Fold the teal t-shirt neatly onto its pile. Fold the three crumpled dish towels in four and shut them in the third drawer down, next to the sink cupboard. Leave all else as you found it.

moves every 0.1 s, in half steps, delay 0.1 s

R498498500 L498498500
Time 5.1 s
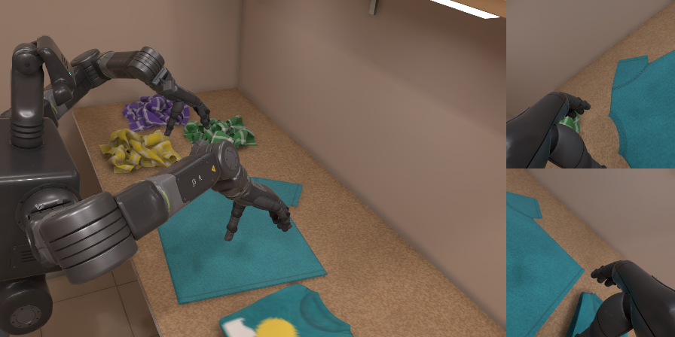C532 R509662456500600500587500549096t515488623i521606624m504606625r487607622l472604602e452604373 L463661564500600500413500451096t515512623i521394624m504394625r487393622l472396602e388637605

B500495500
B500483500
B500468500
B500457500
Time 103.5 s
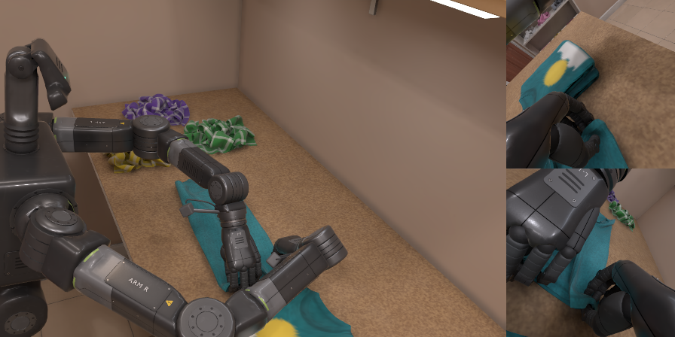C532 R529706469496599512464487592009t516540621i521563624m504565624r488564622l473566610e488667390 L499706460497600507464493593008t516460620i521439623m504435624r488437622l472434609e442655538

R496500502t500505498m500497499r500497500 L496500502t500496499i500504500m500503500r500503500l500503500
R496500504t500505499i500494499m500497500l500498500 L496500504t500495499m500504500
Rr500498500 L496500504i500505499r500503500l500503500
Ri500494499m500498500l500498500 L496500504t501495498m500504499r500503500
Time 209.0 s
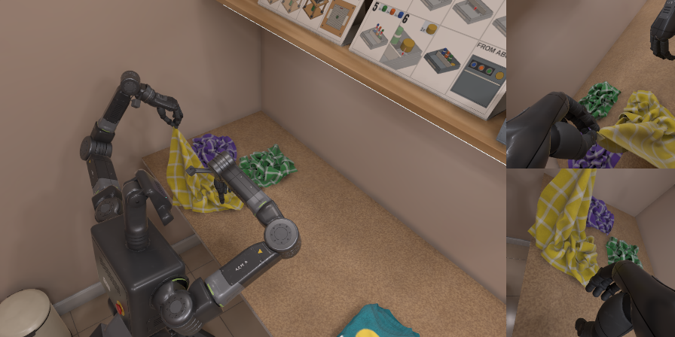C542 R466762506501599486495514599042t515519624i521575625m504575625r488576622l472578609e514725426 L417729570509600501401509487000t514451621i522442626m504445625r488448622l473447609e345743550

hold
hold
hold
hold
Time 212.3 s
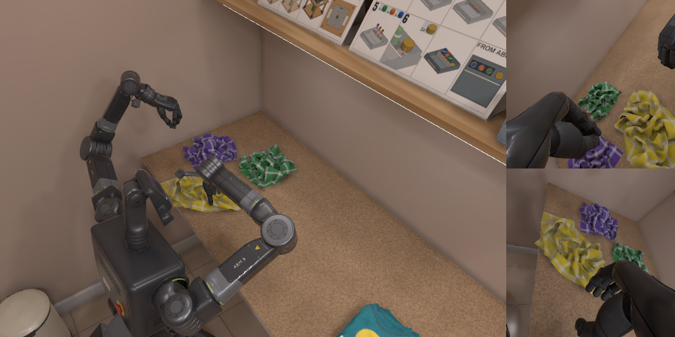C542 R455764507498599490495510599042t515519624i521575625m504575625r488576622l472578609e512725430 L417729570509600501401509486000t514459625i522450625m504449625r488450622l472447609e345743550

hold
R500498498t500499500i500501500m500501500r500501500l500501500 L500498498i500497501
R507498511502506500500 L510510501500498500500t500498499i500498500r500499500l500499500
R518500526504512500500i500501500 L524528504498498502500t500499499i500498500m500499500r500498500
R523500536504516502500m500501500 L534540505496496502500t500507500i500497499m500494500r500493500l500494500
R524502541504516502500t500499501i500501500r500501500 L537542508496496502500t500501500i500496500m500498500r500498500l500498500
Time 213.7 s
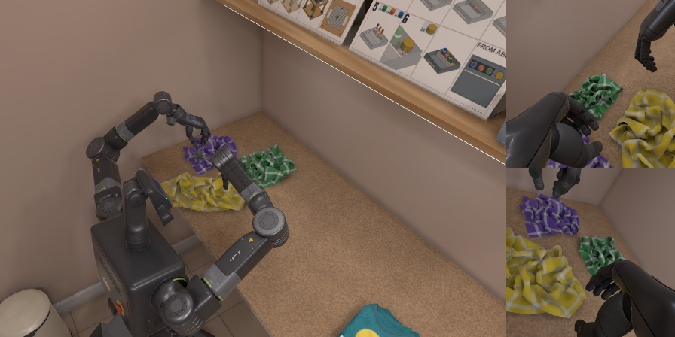C542 R471769534492600501533502594046t515516624i521577625m504578625r488578622l472580609e506729440 L441758576506600494403504477016t515469624i521438626m504438625r488437622l472435609e351748553

R533524551506518503500 L551560511494494501500t500506500i500494500m500494500r500494500l500494500
R532528547504514502500 L547556511496494500500t500501500i500499500m500499500r500499500l500499500e527508509
R528530541504512502500 L541550508498494500500t500507500i500494500m500494500r500494500l500494500
R526530539504512502500 L539546508498494500500t500501500i500499500m500499500r500499500l500499500
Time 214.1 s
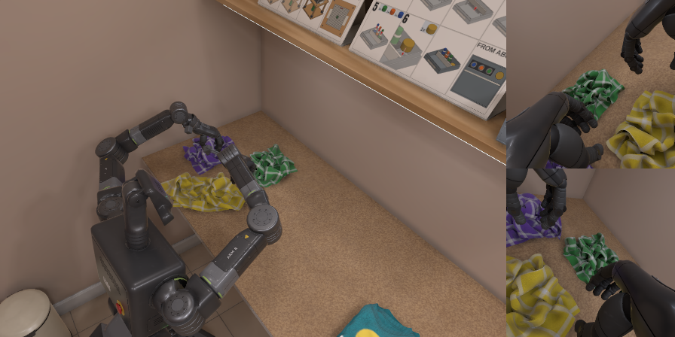C542 R479775546490599505545500589046t515516624i521577625m504578625r488578622l472580609e501734447 L452772579505599489404502473025t515473624i521433626m504433625r488432622l472430609e357751555

R521526534502510502500 L535540507498496502500t500506500i500494500m500494500r500494500l500494500
R519526530502510502500 L532538505498496502500t501509500i500491500m500492500r500492500l500492500
R512516517 L520522504r500492500
L508506499t500505500
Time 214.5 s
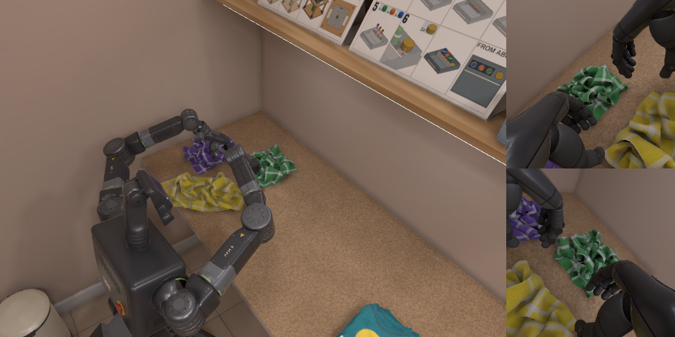C542 R484782554488599507552501585046t515516624i521577625m504578625r488578622l472580609e497740452 L460782581504599487405500470038t515479624i521427626m504427625r488426622l472424609e364753557

hold
hold
R506512501504502496500t500502500i500498500m500498500r500498500l501497500e498500502 L514508503502498496500t500497500i499502500m500502500r500502500l500501500
R512528505507504493500t500503500m500499500r500494500l501494500 L531522511503498492500t500495500m500501500r500506500l500506500
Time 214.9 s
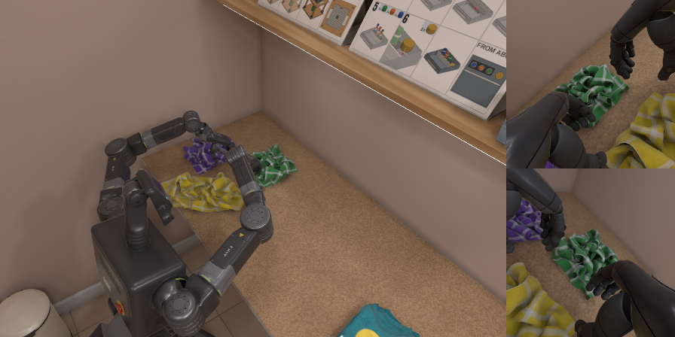C542 R484783555488599507553500585046t515516624i521577625m504578625r488578622l472580609e496740453 L461783581504599487405500469047t515484624i522422626m504423625r487422622l472420609e364753557

R512534505507504493500t501509499i500495499m500498499l500495500 L535528511505498492500t501491499i500504499m500502500
R510534503507502493500t500504500i500495500m500496500l500496500 L531530509507498493500t500496500i500505500m500504500l500503500
R508532501509502493500t500503500i500495500m500495500r500495500l500496500e506530501 L525530508507498491500t500497500i500505500m500505500r500504500l500504500
R504532500509502493500t500502501i500496501m500494501r500495500l500495500e506538501 L518530504505498490500t499498500i500504500m500505500r500505500l500505500
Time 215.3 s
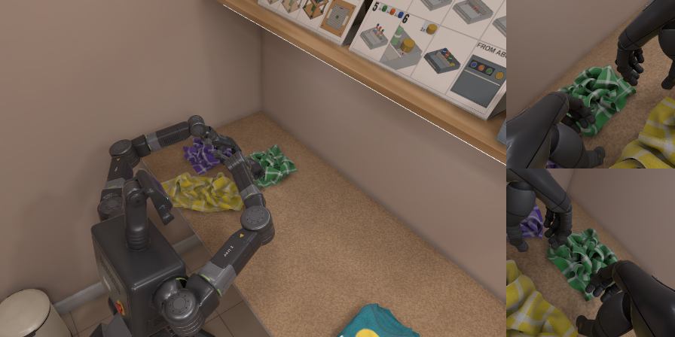C542 R487790557493599512555493584036t515523624i521572625m504575625r488572622l472574609e497742452 L468789584509599490406506468036t516477624i521426625m504425625r488427622l472426609e368756558

R502534498507502493500t500503500i500495500r500495500l500496500e504542502 L512532501505498490500t500497500i500505500m500505500r500505500l500505500
R502534498505502494500t500504500i500496500m500495500l500497500e502544502 L506534501505498492500t500497500i500505500m500505500r500504500l500504500
R500534496t500501500m500499500 L502536498504498496500t500497500i500504500m500504500l500502500
R498534496t500506499i500496499m500498499r500499500 L500538496t500499500i500501500m500501500
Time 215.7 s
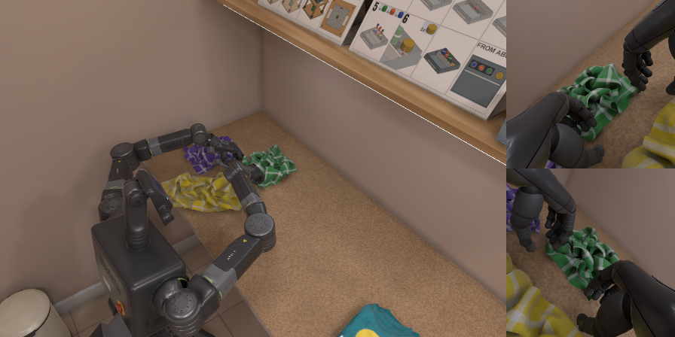C542 R488798558499599517555487582027t515525624i521567626m504568626r488566622l472568609e499751452 L472797586516599494407513467027t515474624i521433625m504432625r488433622l472431609e367759557

R498534496t500501500i500499500m500497500 L496538496t500494498i500504499m500502499r500501500l500501500
R495532493m500499500 L494536495t500501500i500499500m500499500r500498500l500498500e494508497
R493518493i500502500m500501500r500501500 L491522491e494498499
R493504493t500498500i500503500m500503500r500503500l500502500 L489504489t500505501i500495500m500496500r500496500l500496500e490496499
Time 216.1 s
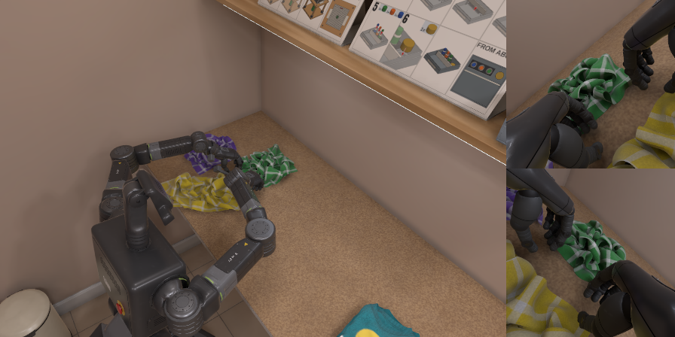C542 R487806557499598517555486582022t515528624i521565625m504566625r488565622l472568609e499756452 L471805586516599495407514467020t515471623i521436625m504434625r488434622l472432609e366762557

R491498493t500497500i500504500m500503500r500505500l500504500 L487496487m500497500
R491496493 L487496487t500503500i500497500m500497500r500497500l500497500
R491496493t500496500i500505500m500504500r500504500l500505500 L487496489t500504500i500497500m500497500r500497500l500497500
R493496493i500503500m500502500r500502500l500503500 L487496487i500497500r500497500l500497500
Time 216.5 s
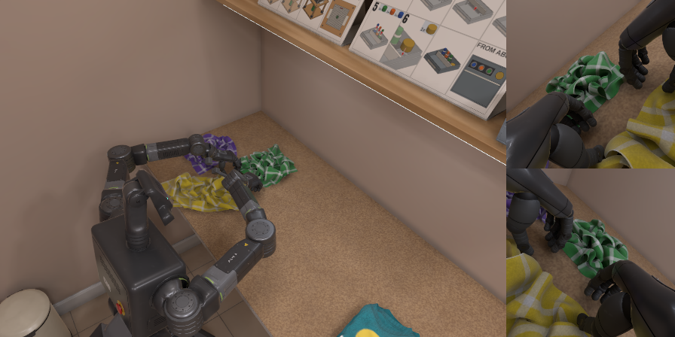C542 R486806556499598517555486582028t515525624i521568625m504569625r488569622l472571609e499756452 L469806584516599495407514467029t515475624i521431625m504431625r488430622l472428609e363761556

R491496493t500495500i500505500m500505500r500504500l500505500 L487496487t500504500i500496500m500496500r500496500l500496500
R491496493t500497500i500502500m500502500r500502500l500502500e496510502 L487496487
R491498493t500495500i500505500m500505500r500505500l500505500 L487496487t500505500i500496500m500496500r500496500l500496500
R491498493t500498500i500502500m500502500r500502500l500502500 L487498487t500503500
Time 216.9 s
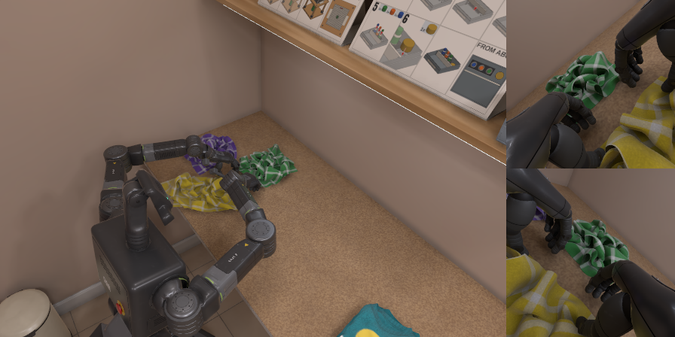C542 R484806555499598517555486582038t515520624i521574625m504573625r488574622l472576609e499757452 L466806581516599495407514466038t515479624i521426625m504426625r487425622l472424609e360760556

R491496493t500495500i500505500m500505500r500505500l500505500 L487498489t500506500i500495500m500495500r500496500l500496500
R492496495 L487496489l500497500
R494496495 Lm500498500
L497498494t500501500
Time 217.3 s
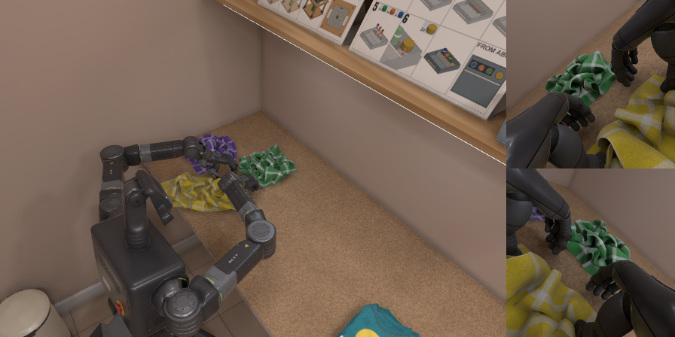C542 R482806555499598517555486582047t515516624i521578625m504578625r488579622l472581609e499757451 L463806579516599495407514466049t515485624i521421625m504421625r487421622l472419609e357760555

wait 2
L500496498
hold
R500498498 L498498498498498500500t500499500r500502500l500502500
R502500496497502506500 L492500501494488503500t500494500i500502500m500501500r500505500l500505500
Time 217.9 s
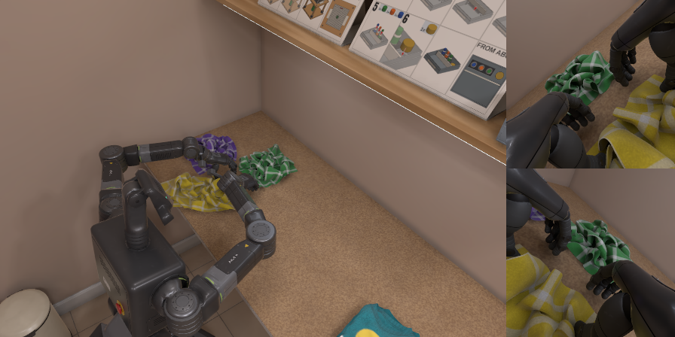C542 R482806554499598517555486582049t515515624i521579625m504579625r488579622l472582609e499757451 L463806579516599495407514466050t515486624i521421625m504421625r487421622l472419609e356760555

R503502494495504514500t500501500i500499500m500499500r500499500l500499500 L483500504489476507500t500498500m500502500r500501500l500501500
R503502492494504516500 L481500506487472509500t500497500m500501500r500503500l500503500
R503502492495504514500 L482502504487476507500t500502500m500501500r500498500l500498500
R501504494497502508500 L490504501492486503500
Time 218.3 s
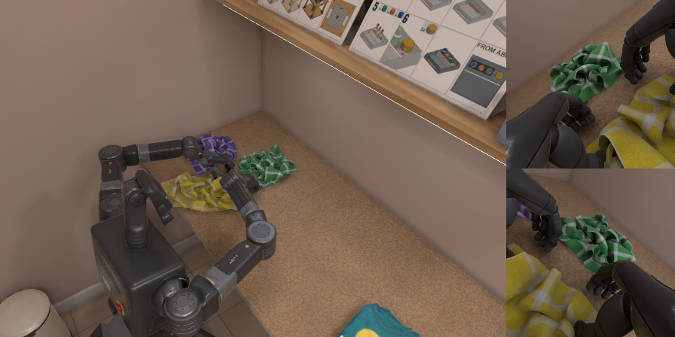C542 R482807554491599514558493581048t515516624i521579625m504579625r488579622l472581609e499758451 L460807580513599490412507453045t515482624i521422625m504422625r487424622l472422610e356759555

R500504496 L496504498498496502500
R500504498 L500504498
R500504498t500499500 L500504498
hold
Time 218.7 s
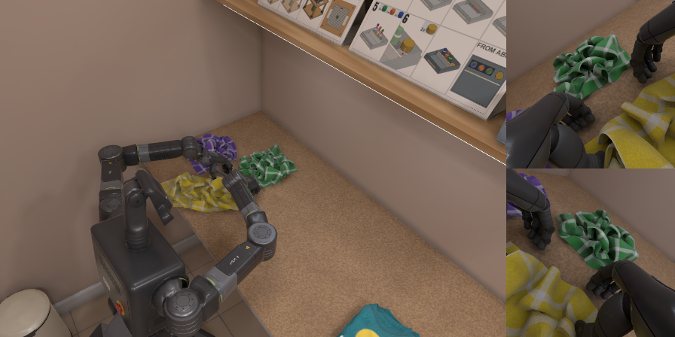C542 R482808553488598513559496581047t515516624i521578625m504578625r488579622l472581609e499759451 L458808580512598487415504447046t515483624i521422625m504423625r487422622l472420610e355759555

Lt500501501
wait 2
Rt500499501
Rt500502501i500497500m500497500r500497500l500497500 Lt500498500i500503500m500503500r500503500l500502500
R498500496t500503500i500498500m500499500r500494500l500494500 L498502496t500496499i500501500m500501500r500505500l500505500
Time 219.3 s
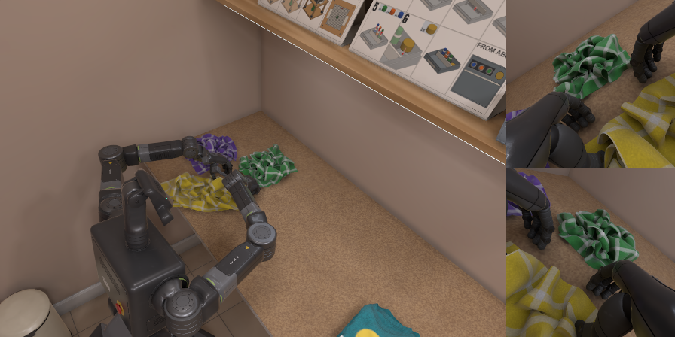C542 R482808553488598513559496581047t515516624i521578625m504578625r488578622l472581609e499759451 L459808580512598487415504447045t515483625i521423625m504423625r487422622l472420610e356759555

Rt500509499i500495500m500497500r500494500l500494500 Lt500491499i500503500m500501500r500505500l500505500
Rt500500499i500499500m500499500r500499500l501500500 Lt500498500i500501500
Rt500499500i500499500r500499500l500499500 Lt500494499i500503500m500502500r500503500l500503500
Rt500499500i500499500r500498500l500498500 Lt499499500r500501500l500501500
R498500496t500505500i500496500m500499500r500496500l500496500 Lt500499500i500501500m499500500r500502500l500502500
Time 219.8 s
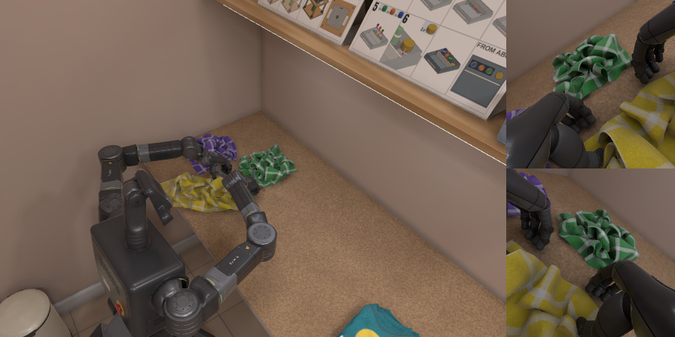C542 R482808553488598513559496581040t515520624i521575625m504576625r488573622l473576609e499760451 L458808580512598487415503447039t516479624i521426625m504425625r487428622l472426609e356759555

Rt501511498i500494499m500497499l500497500 L498500496t500494499i500503500m500501500l500502500
Rt501514497i500493498m500496499l500498500 Lt500488498i500505499m500503499r500502500
Rt501511498i500494499m500495499r500498500l500498500 Lt501486497i500506499m500504499
Rt499492502i500504501m500499501r500504500l500503500 Li500505499m500505499r500502500l500502500
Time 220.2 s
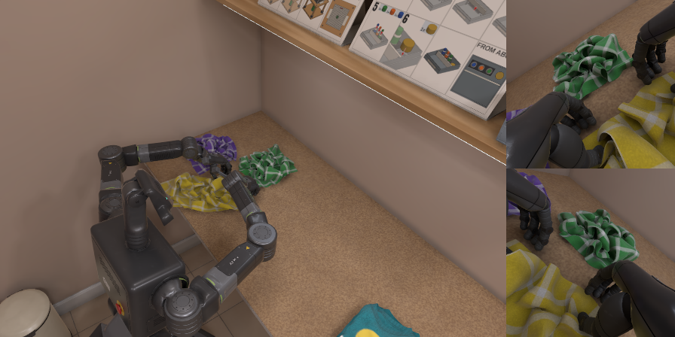C542 R482808553488598513559496581026t516529622i521568624m504573624r488570622l472572609e500760451 L458808580512598487415504447030t515473623i521430625m504426625r487430622l472428610e355759555

Lt499510502i500497501m500501501r500497500l500498500
Rt499493502i500502501m500499501r500501500l501500500 Lt499510503i500498501m500501501r500500499l500500499
Rt500501500i500498500m500501500r500494500l500494500 Lt499505502m500498501r500504500l500503500
Rt500507499i500495499m500499500 Lt500496500i500503500m500499500l500504500
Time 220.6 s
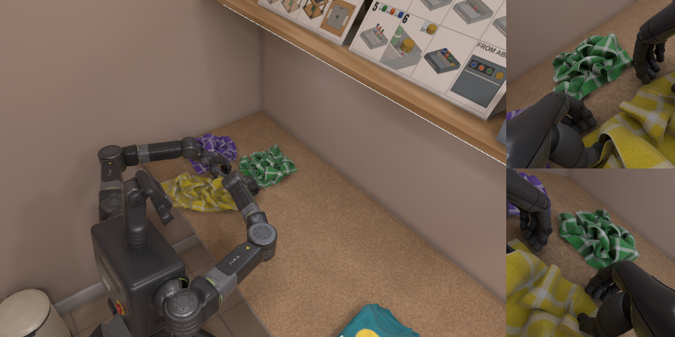C542 R482808553488598513559496581031t515525624i521571625m504571625r488573622l472574609e500760451 L458808580512598488415504447027t515473623i521431625m504430625r487429621l472428609e355759555

R498500496t501512497i500493498m500498499 Lt501491498i500505499m500501500l500503500
Rt501512497m500497499r500498500 L498500498t501488497i500506499m500503500r500502500l500502500
Ri500496499m500496499l500499500 Lt501490498i500505499m500504500r500502500l500502500
Rt500504499i500497500r500498500l500498500 Lt500494498i500504499r500502500l500502500
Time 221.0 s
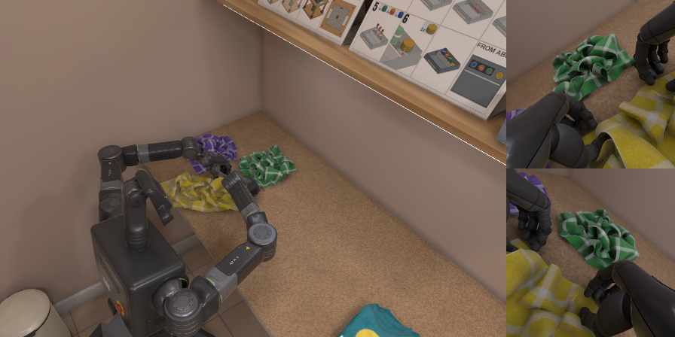C542 R482808553488598513559496581015t516536622i521564624m504570624r488566622l472568609e500760451 L458808580512598488415504447017t516464622i521436624m504430625r488434622l472432609e355759555

Rt500502500m500498500r500497500 Lt500496499m500504499r500502500l500502500
Rt499498502i500500501m500499501 Li500502500r500502500l500502500
Rt500501500i500498500m500498500r500498500 Li500502500m500503500r500502500l500502500
R498498496t500503499i500497500m500497500r500496500l500497500 L498498496t500498500i500502500m500502500r500503500
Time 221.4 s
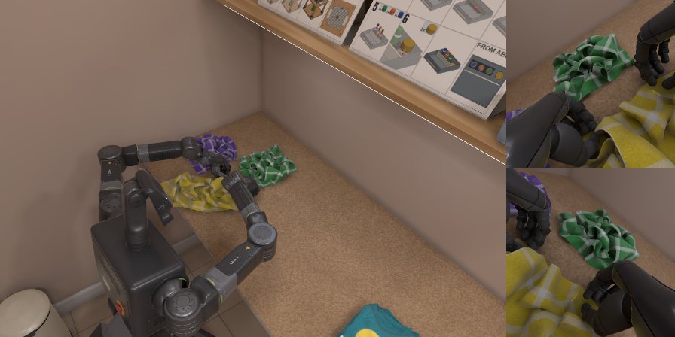C542 R482808553488598513559496581010t516539621i521561624m504567624r488565622l472566609e500760451 L458808580512598488415504447006t516458621i521440624m504434624r488436622l472435609e355759555

Rt500505498i500496499r500496500l500496500 Li500502500m500502500l500502500
Rt500504499m500498500r500496500 Lt500498500i500502500m500502500r500503500l500502500
Rt500498501i500501500r500497500 Lm500502500r500503500l500502500
Rt500500501i500499500m500499500l501499500 Lt500497500i500503500m500502500r500503500l500502500
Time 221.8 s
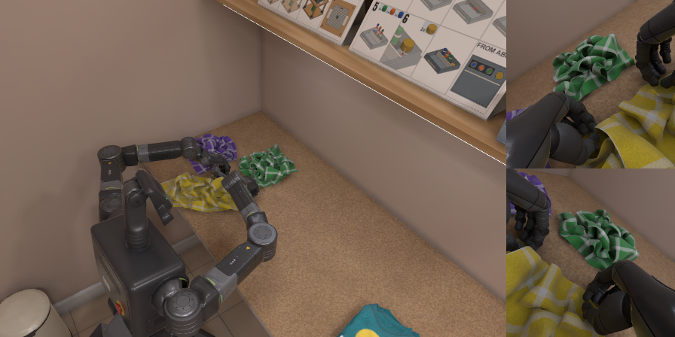C542 R482808553488598513559496581003t516543620i521558623m504564624r488563622l472563609e500759451 L458808580512598488415504447003t517457621i521441624m504436624r487437622l472437609e355759554

Rt500502500m500498500r500497499 L498500496t500497499i500503499m500502500r500503500
Ri500498500l500499500 Lt500496499i500504499m500502500r500503500l500502500
Rt500503499i500498500m500498500r500497500l500498500 Lr500504499l500502500
Rt500503499i500497500m500498500 Lt500497499
Rt500501500i500498500r500498500l500498500 Lt500496499m500501500
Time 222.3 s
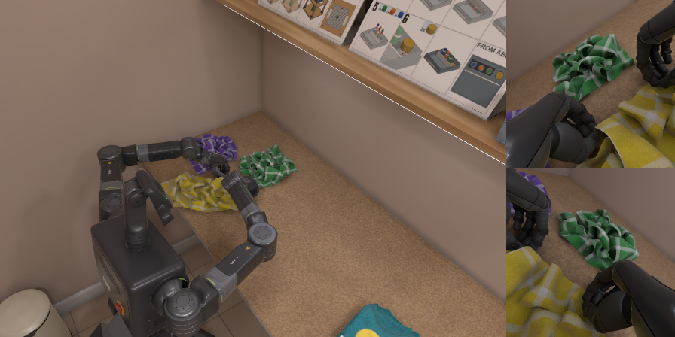C542 R482808553488598513559496581000t516544621i521556624m504562624r488559622l472561609e500760451 L458808580512598488415504447001t517456621i521441625m504439624r487441622l472440609e355759554

R498498496t500502500 Li499505499l500501500
Rt500504499i500497499m500498500r500498500l500498500 Lt500495499
R498498496r500498500 L498498496t500495498i500506498m500502500r500501500
Ri500496499 Lt500494498r500502500l500501500
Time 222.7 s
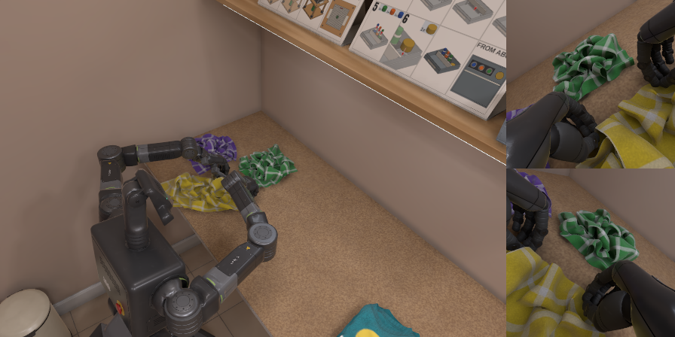C542 R481808553488598513559496581000t516545621i521556624m504560624r488557622l472558609e500760451 L458808580512598488415504447000t516456622i520441625m504440624r487443621l472441609e355759554

Rt501504499m500499500r500498500l500499500 Li500507498
Rm500499500 L498498498l500501500
Ri499496499l500499500 Lt500494498m500501500
Rt500504499i499495499m500498500r500498500l500499500 Lm500502500r500501500l500501500
Rt500505498l500499500
Rl500499500 Lt500493497i499508497r500501500l500501500
Rt501506498i500494498m500499499r500498499l500498500 Lr500501500
hold
Rm500499500 Li500508498
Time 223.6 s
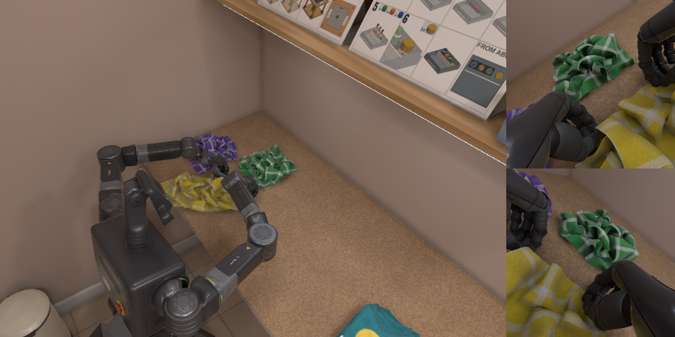C542 R481808553488598513559496581000t515546621i521555625m504557624r488555622l472556609e500759451 L457808580512598487415504447000t516456622i521442625m504443624r487445621l472443609e354759554

Rr500499500
R500494496 L498494498
R499476492500502500500t501504499i499495498 L496480498t501492497r500501500l500501500
R497456488498504498500t501500500i499497499m500501500 L494462497502502502500
R498444484496504496500t500499500e500462504 L492450497504504502500t500496499i500506498
R498442482496504496500t501501499r500499500e502460500 L492444499504504502500t500500501i500504499m500499501
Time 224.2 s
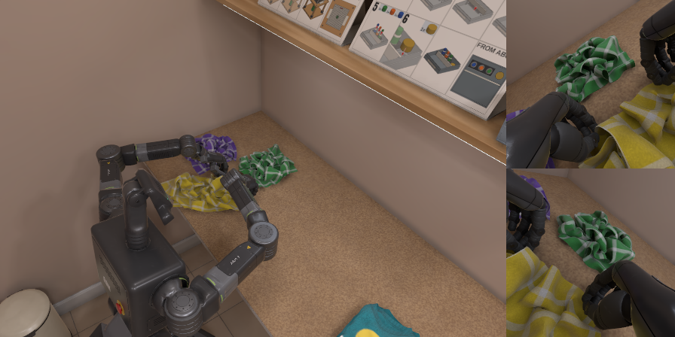C542 R481804551489599513560496580000t515545622i521555625m504556624r488553621l472554609e501757450 L457805580511599488415503448000t516456622i521442626m504443624r487446621l472444609e354758554

R500436476498506496500t500498502i501497500m500497501r500496500l500495500e507460495 L490438501504504500500
R503432470500506496500m500497501r500498500l500498500e509460491 L488432499506504501500t500499500r500501500
R507428467500504496500i500496501m500497501 L484430498506502501500t500497499i499504499m500501500l500501500
R510428461498504496500r500501500 L484428498506502501500r500501500
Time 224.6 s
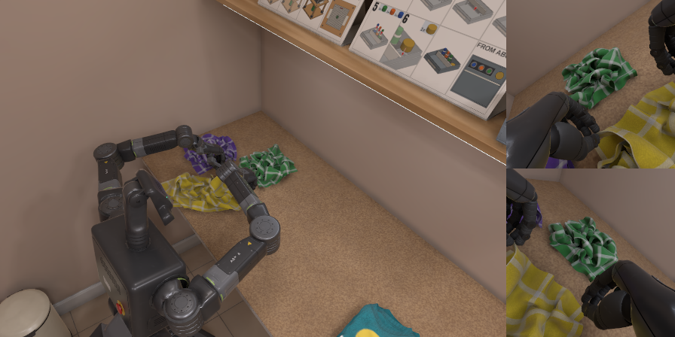C542 R481791547493599512563495577000t515542624i521554625m504555625r488550621l472551609e503748449 L454792580510599491413504450000t515457623i521443625m504442625r487447621l472445609e353756554

R512432457499504494500t501506498i499496498m500498499e514452477 L484430498506502501500r500501500l500501500
R511454469t501512496i499493497m500496499e510460483 L490452499i500504499
Rm500497499 L496480498l500501500
Rt501505499i500499499m500499500
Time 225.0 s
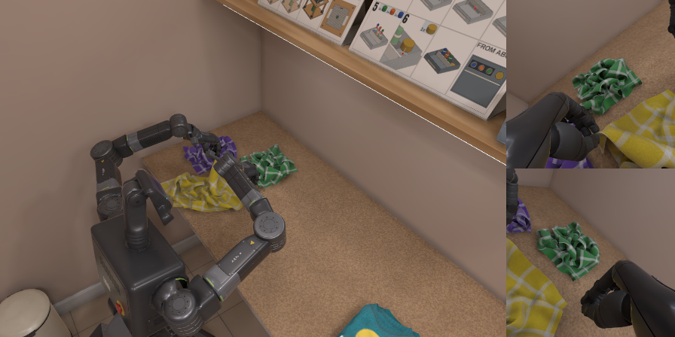C542 R484778540497599512565493576000t514542624i521551626m504552625r488551621l472552609e506739444 L451779581510599495413506452000t515457623i521443626m504443625r487448621l472446609e352753554

hold
R498496498
Rt501505499
R500498496i501500500
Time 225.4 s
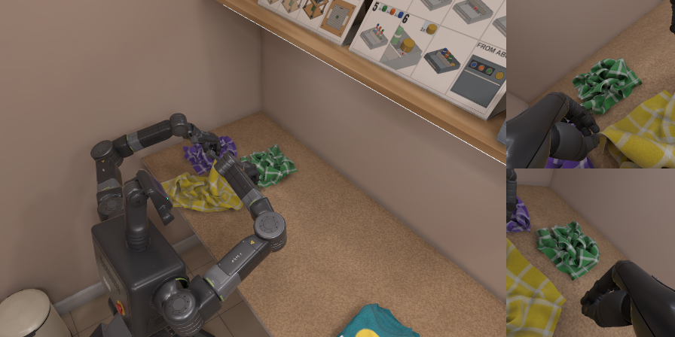C542 R484778539497599511565493576000t514542625i521550625m504551625r488551621l472552609e506739444 L451779581510599494413506452000t515457623i521443626m504443625r487448621l472446609e352753554

Rt501504499
Rt501504498
Rt501503499
Rt501503499
Rt501504499m500499500
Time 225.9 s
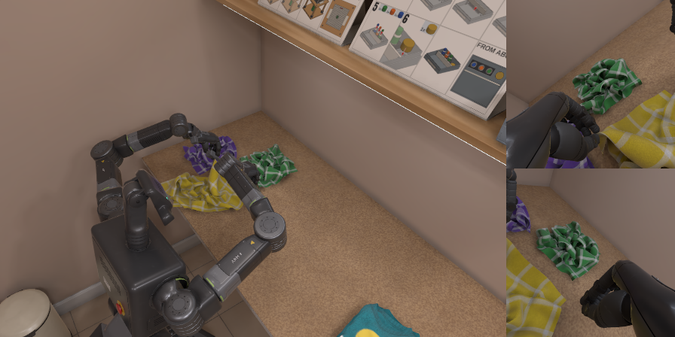C542 R484778539497599511565493576000t514541625i522550626m504551625r488551621l472552609e506739443 L451779581510599495413506452000t515457623i521443626m504443625r487448621l472447609e352753554

hold
Rt501504499
Rt501503499
hold
Ri500501500
R501504508t500503499i500504501l500501500
R503516530502502498500t500499499i501506501m500502500r500503500l500503500
R506528545502504496500t500497499i500504500m500504500r500504500l500504500
R507534547503504494500t500491500i500506499m500509500r500508500l500508500
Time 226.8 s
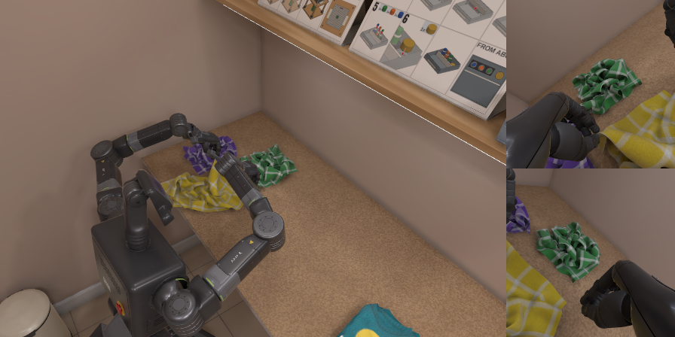C542 R485779542497599512565493576000t514541624i522551626m504551625r488552621l472554609e504740446 L451779581510599495413506452000t515457623i521443626m504443625r487448621l472447609e352753554

R508536541503504494500t501496500i500507500m500504500r500504500l500504500
R507536535503504494500t501493500i500512500m500507500r500507500l500507500
R507540529504504496500t501497500i500506500m500503500r500504500l500504500
R506540523504504496500t500493500i500508499m500507500r500508500l500508500
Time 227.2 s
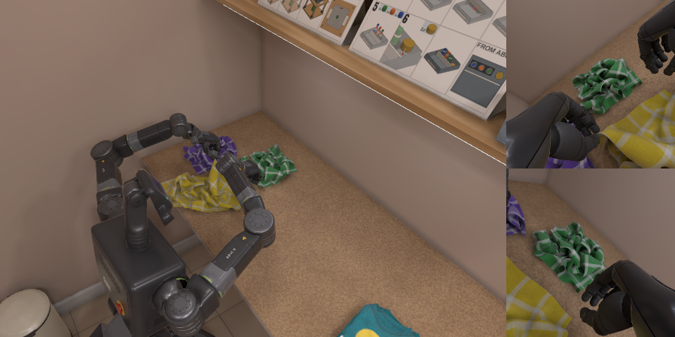C542 R486788552501599513567490574009t514534624i522559626m504559625r488559621l472561609e498745453 L451779581510599495413506452000t515457623i521443626m504443625r487448621l472447609e352753554

R507544515502504496500t500497500i500503499m500504500r500504500l500504500
R505544509502504496500t500494500i500506500m500506500r500506500l501506500e485520513
R506548505e489526509
R506550503t500495500i499504500m500504500r500504500l500505500e491542505
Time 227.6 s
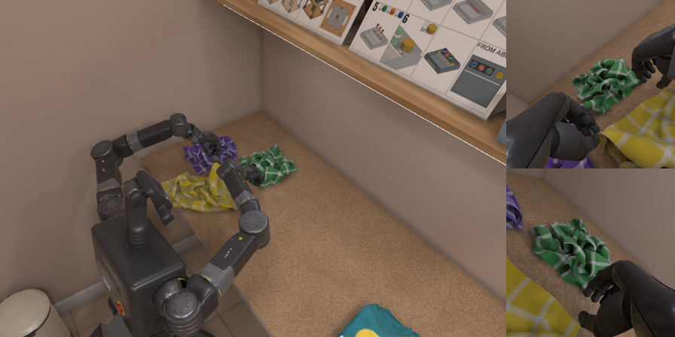C542 R488798557504599514569487571022t515528624i522566625m504565625r488566621l472568609e494750456 L451779581510599495413506452000t515457623i521443626m504443625r487448621l472447609e352753554

R498542496t500496500i500504500m500504500r500504500l500504500e496544502
R487520487i500503500
R480502480t500497500i500503500m500504500r500503500l500503500
R478496480r500502500
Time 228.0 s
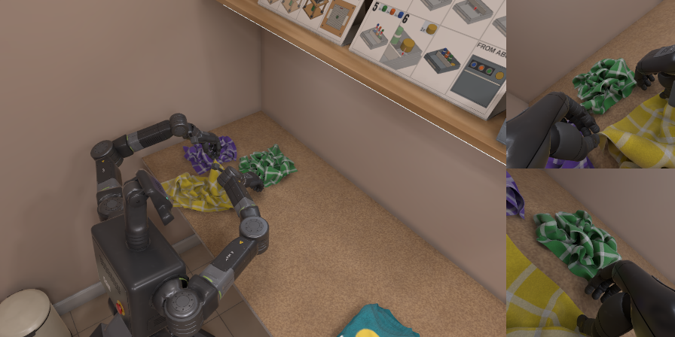C542 R487806556504599515569486571033t515523624i521571625m504571625r488571621l473573609e494758455 L451779581510599494413506452000t515457623i521443626m504443625r487448621l472447609e352753554

R478496480t501496500i500503500m500503500r500503500l500503500
R478498480
R478498480t500496500i500503500m500503500r500503500l500503500
R478496478m500502500
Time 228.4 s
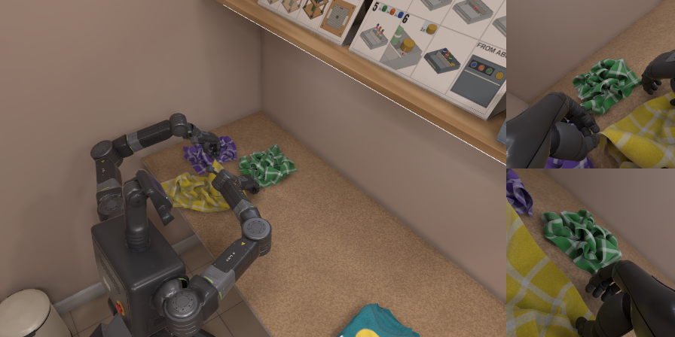C542 R483806553504599515569486571039t515520624i521574625m504574625r487575621l473577609e496758454 L451779581510599495413506452000t515457623i521443626m504443625r487448621l472447609e352753554

R482498482498500502500t500498501
R491504491493500505500
R498510498491500509500
R502512500491500509500
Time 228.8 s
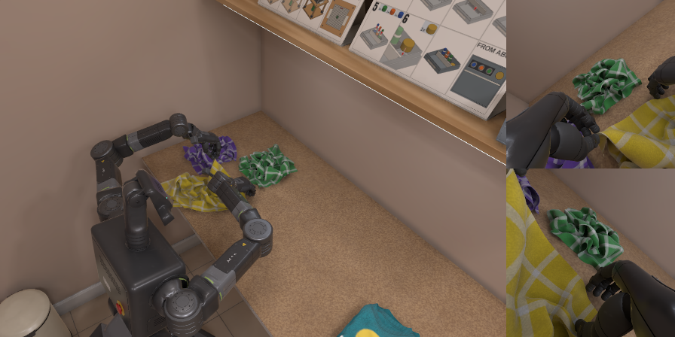C542 R479807550503599513569489571044t515517625i521576625m504576625r487576621l472578609e496758454 L451779581510599495413506452000t515457623i521443626m504443625r487448621l472447609e352753554

R502510500493500507500
R500508498496500504500
hold
hold
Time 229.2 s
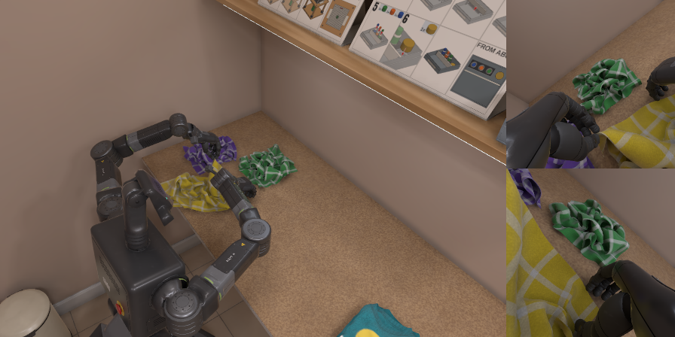C542 R479808550497600508570497572043t515518625i521576625m504576625r487576621l472578609e495759455 L451779581510599495413506452000t515457623i521443626m504443625r487448621l472447609e352753554

hold
Rt500500499
Rt500501499
Rt500502500i500499500r500495500l500495500
Rt501509500i500496500m500498500
Rt501515498i500493499m500496499l500496500
R500506498t502518497i500492499m500495499r500498500l500498500
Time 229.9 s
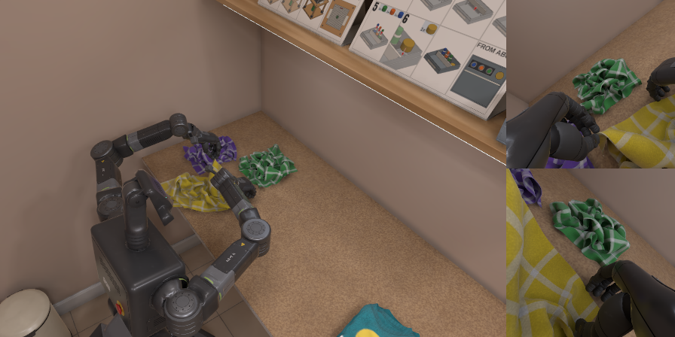C542 R479808550497600507570497572042t515519624i521575625m504576625r487573621l472575609e495759455 L451779581510599495413506452000t515457623i521443626m504443625r487448621l472447609e352753554

Rt501515497i500493499m500495499r500497500l500497500
Rt501510498i500494499m500496500r500496500l500496500
R500502496t500505499m500496500r500495500l500495500
R500500496t500499501i500499500r500496500l500496500e498494502
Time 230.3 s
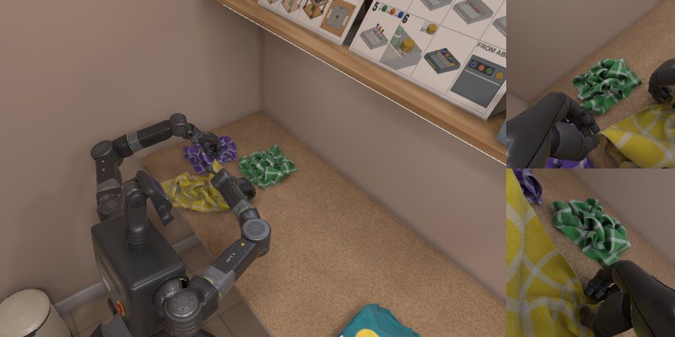C542 R479809550497600507570497572016t516536621i521566624m504570624r488569621l472571609e495759455 L451779581510599494413506452000t515457623i521443626m504443625r487448621l472447609e352753554

Rt499496502i500501501r500497500l500497500
Rt499494502m500499501r500498500l500498500
Ri500501501
Rt498491503i500502501m500501501r500501500l500501500
Rt499493502i500501500m500501500r500499500l500499500
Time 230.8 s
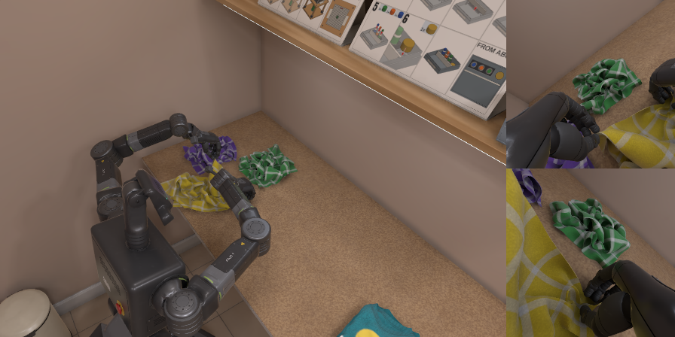C542 R479809550498600508570496572014t517537622i521565625m504567625r488564621l472566609e495758455 L451779581510599495413506452000t515457623i521443626m504443625r487448621l472447609e352753554

R497502494t499500501i500497500m500499500r500498500l500498500
Rt500506499i500494499m500496499r500497500
R498502496t500506498i500494498
Rt500503500i500496499r500498500l501498500
Rt500502500m500498500r500498500
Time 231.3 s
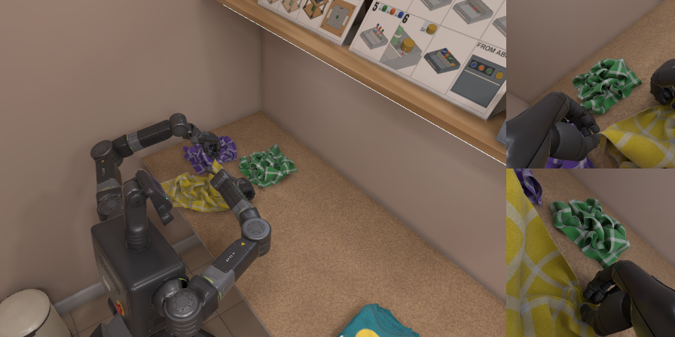C542 R479809549497600508570496572009t517539622i521561624m504565624r488562621l472564609e495758454 L451779581510599495413506452000t515457623i521443626m504443625r487448621l472447609e352753554

Rt500506498i500497499m500497499l500498500
Rt500508497i499496499m500496499r500498500l500498500
R498500496i499496499
hold
